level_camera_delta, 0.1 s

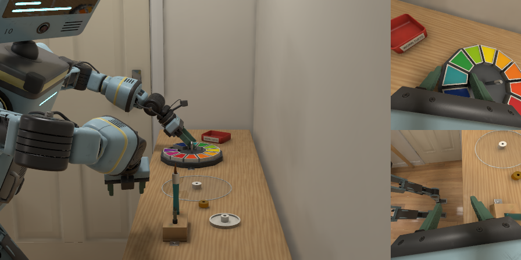R -183 523 1352, -11 77 63, 98 -1 18, 68. L -12 585 2003, 69 73 -1, -1 0 -100, 67. Base. Camera 621, 0 26 97, 100 0 0

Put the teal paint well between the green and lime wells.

R501500500 L501499498500500500501 B500500500
